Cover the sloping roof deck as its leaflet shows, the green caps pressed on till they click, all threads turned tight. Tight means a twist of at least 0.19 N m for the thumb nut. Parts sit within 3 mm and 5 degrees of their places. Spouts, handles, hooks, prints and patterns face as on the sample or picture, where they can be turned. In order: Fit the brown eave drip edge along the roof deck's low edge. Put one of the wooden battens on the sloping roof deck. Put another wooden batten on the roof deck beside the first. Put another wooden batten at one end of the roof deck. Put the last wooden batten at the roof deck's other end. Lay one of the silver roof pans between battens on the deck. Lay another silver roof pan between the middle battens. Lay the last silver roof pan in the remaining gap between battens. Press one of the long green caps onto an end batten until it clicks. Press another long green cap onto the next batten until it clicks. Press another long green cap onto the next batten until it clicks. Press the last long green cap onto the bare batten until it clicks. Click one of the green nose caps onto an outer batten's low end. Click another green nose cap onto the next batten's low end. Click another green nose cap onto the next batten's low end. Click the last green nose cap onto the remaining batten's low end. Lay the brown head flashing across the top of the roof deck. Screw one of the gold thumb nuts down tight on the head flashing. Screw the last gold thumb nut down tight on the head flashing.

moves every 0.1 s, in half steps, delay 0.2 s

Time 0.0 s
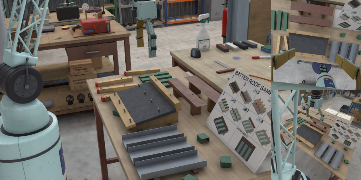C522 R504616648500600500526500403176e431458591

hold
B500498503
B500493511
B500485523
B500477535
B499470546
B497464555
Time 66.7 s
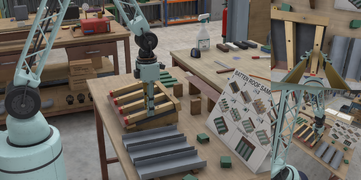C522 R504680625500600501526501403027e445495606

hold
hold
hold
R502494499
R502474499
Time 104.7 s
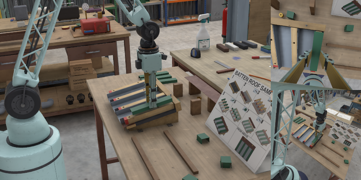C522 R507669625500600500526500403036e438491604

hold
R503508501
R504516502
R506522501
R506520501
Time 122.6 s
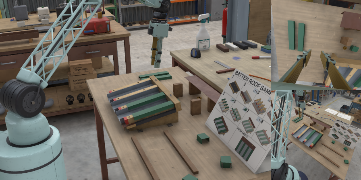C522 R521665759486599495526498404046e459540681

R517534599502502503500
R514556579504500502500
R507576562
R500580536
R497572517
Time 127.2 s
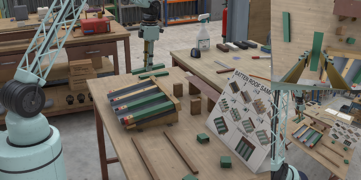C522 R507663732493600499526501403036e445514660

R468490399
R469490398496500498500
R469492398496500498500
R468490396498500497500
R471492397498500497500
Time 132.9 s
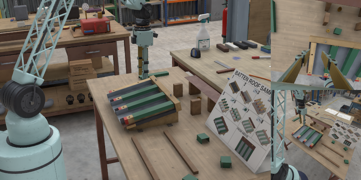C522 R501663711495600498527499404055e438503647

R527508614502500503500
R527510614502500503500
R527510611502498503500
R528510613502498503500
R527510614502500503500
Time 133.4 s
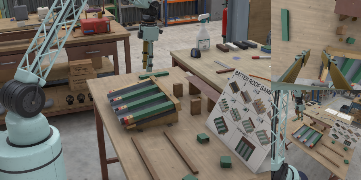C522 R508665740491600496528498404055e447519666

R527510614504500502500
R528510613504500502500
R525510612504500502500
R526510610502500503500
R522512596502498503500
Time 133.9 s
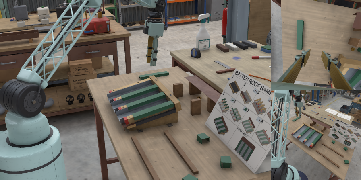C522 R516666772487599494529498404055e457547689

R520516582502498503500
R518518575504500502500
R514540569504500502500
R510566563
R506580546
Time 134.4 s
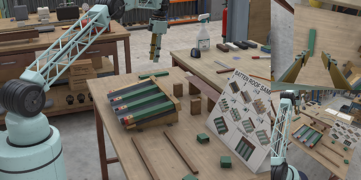C522 R521670794484598494530499405055e464577705

R499576524
R497560509
R497542502
R500522500
hold
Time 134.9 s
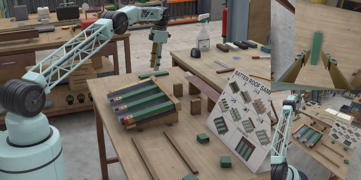C522 R521687800483598494530499405055e465592710

R500500500
hold
hold
R500510500
R498524501
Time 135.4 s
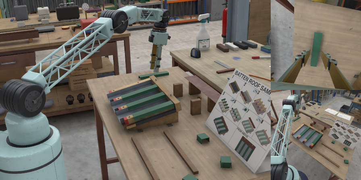C522 R521688800483598495530500404055e465591710

R497534502
R496532501
R496526498
R497520499
R498512501
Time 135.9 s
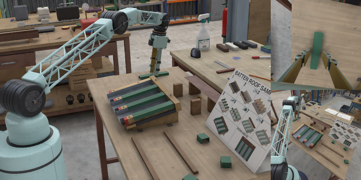C522 R520695800483598495530500404055e465592710

hold
hold
R500500500500500500472
hold
hold
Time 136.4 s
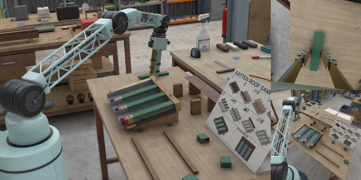C522 R520697800484598495530500404055e465592710

hold
hold
hold
R499494498
R499472496
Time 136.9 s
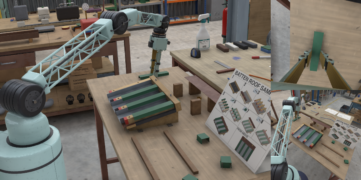C522 R520697800483598495530500404036e465592710

R496454486
R488452467501502497500
R479460449
R475464435502500496500
R470466424501500497500
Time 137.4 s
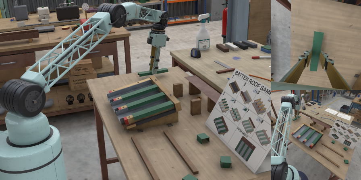C522 R517688794485599496529500404036e462576705

R466466415499500496500
R464466409498500497500
R463464403498502497500
R462464401498502497500
R461464399496500498500
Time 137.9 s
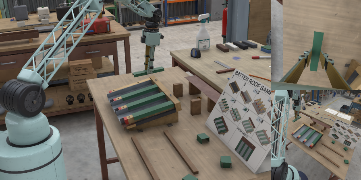C522 R508680771490599499528502404036e453542688

R462466401496500498500
R463466403496500498500
R461464404496500498500
R463464403495500496500
R463466403495502496500
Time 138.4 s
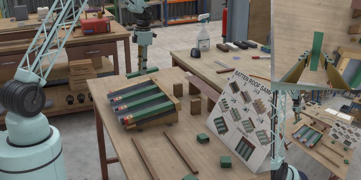C522 R497671745494600500527502404036e442518669

R463466403496502498500
R464466404496502498500
R466470408496500498500
R469480415498500497500
R477498429
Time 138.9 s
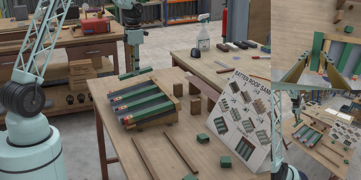C522 R487663719499600501526501404036e430501650

R489524454
R501542480
R505540497496500501500
R504526499
R503510501
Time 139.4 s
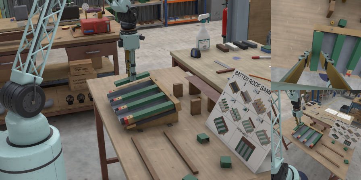C522 R485668708499600500526500403036e430500647

hold
hold
R502506503
R503516505
R506522506
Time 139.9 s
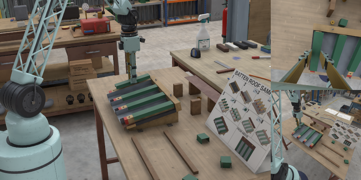C522 R485670708500600500526500403036e430500647

R505520504
R504518502
R503518501502502499500
R503520501
R503520501
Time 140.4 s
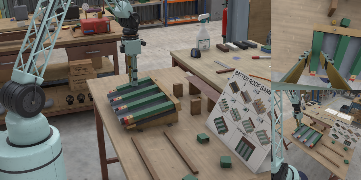C522 R486676709500600500526500403036e433503651

R504524502
R506530501
R507532503
R507534503
hold
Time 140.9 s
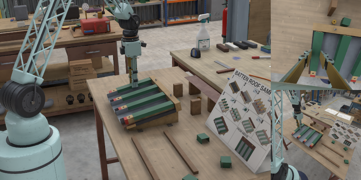C522 R486677709501600500525500403037e434503651

R505532504
R504522502
R501512502
R501502502
R500494500
R498490501
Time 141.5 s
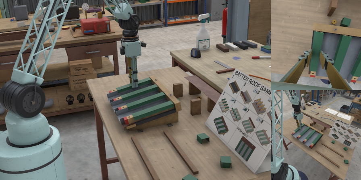C522 R486677709501600500525500403036e434503651

R497488499
hold
hold
hold
R501502502
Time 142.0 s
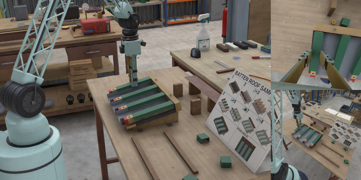C522 R486675709501600500525500403036e433503650

R501506502
R501508502
R501506502501500502515
hold
hold
hold
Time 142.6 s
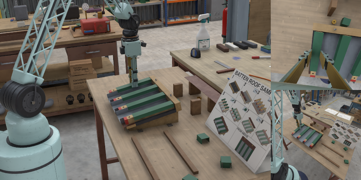C522 R486676709500600500525500403038e434503651

R502496499
R499476498
R502450499
R513422494
R526412488500498500494
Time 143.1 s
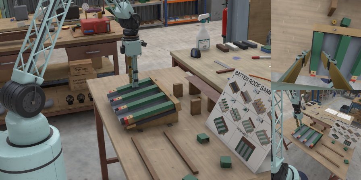C522 R486674709500600500525500403052e433503650

R532430484498488501500
R535460484498478501500
R535484487498468501500
R532490484499464498500
R538496485499462498500
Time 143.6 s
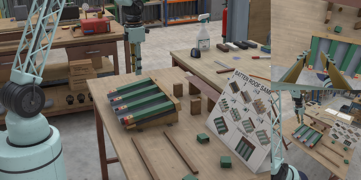C522 R493656706500600501536501407046e430497640

R543498482499462498500
R550502477499462498500
R551502476499462498500
R554502477500462500500
R551504476500462500500
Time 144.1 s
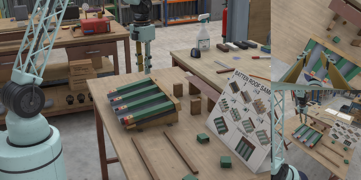C522 R504655701500600500566500425046e436499639

R551502476501462497500
R551502476498462497500
R551502476498462497500
R551504479499462498500
R543504479499464498500
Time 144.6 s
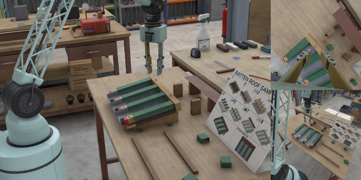C522 R517656695499600500587501450046e442501637

R541506483501464497500
R535510484501462497500
R534512483499462498500
R530514488499462498500
R528516489501464497500
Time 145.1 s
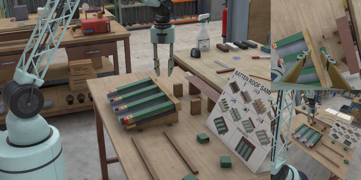C522 R529658690499600500599501487046e451505636

R535532484499472498500
R543550479499482498500
R541576483
R529588486
R517588494
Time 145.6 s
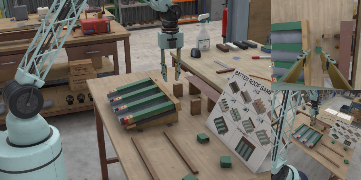C522 R538665686499600500599501512046e458510636

R507572496
R500550500
R498532501
R498514501
hold
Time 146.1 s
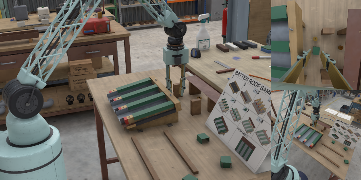C522 R542685684499600500599501512046e469520641

R500500500
hold
R500504500
R500518500
R503534501
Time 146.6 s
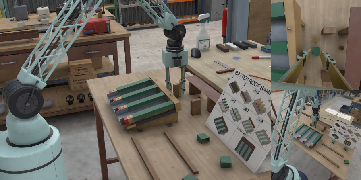C522 R542687684500600500599500512046e469520641

R504540502
R501536502
R500530500
R500524500502500499500
R499512498
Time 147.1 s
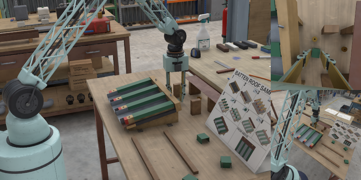C522 R542694684500600500599500512046e473524643

hold
hold
R501500502500500500481
hold
hold
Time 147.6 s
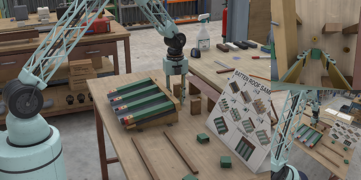C522 R542697684500600500599500512046e474525643

hold
hold
hold
R500496500
R500474500
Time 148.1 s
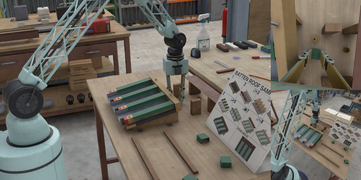C522 R542698684500600500599500512036e474526644

R500448500
R499416498
R497400499
R493388500
R488390503
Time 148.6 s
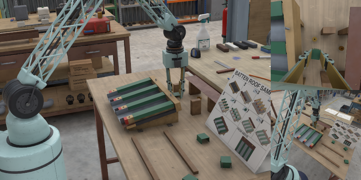C522 R542682684501600501599499512036e466517639

R470394505
R455402508499498503500
R444428510498490501500
R443456511497482502500
R450480511495472503500
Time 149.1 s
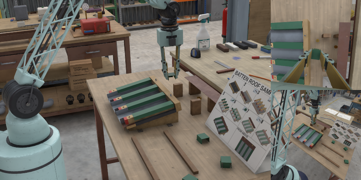C522 R534656685502600501599498515036e450504633

R459490507495466503500
R463498505497464502500
R459500507496464501500
R457504507497462499500
R452506510496462498500
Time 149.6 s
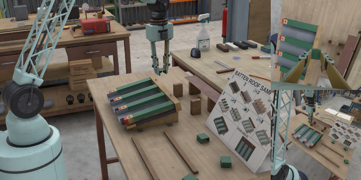C522 R522653688502600497590499543036e442500634

R448508508496464498500
R443514511497464499500
R440522510497462499500
R436524511497462499500
R434524512497464499500
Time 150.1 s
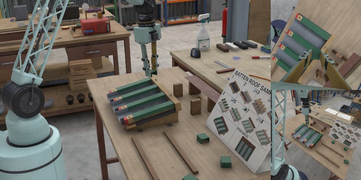C522 R508656690506600495570499572036e433496635

R432524513497464499500
R432524513497464499500
R434524512499462498500
R434524512499462498500
R433526510500464500500
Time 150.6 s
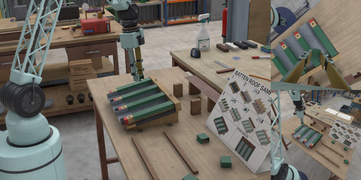C522 R490663694511599495541500591036e424494638

R433526510500464500500
R434526512500464500500
R434524512499462498500
R434524512499464498500
R434524512502464499500
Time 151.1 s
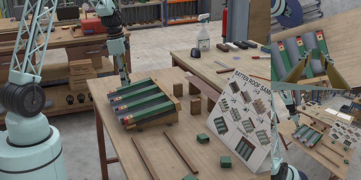C522 R472670697515599498508500600036e416492641

R438524512502466499500
R446520509501470502500
R457516507501476502500
R470512505501484502500
R481508503501490502500
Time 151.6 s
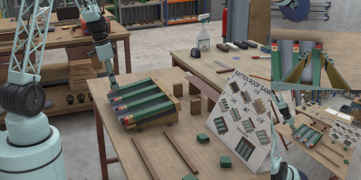C522 R457675700518598503479501598036e410492644

hold
hold
hold
R501506502
R501512504
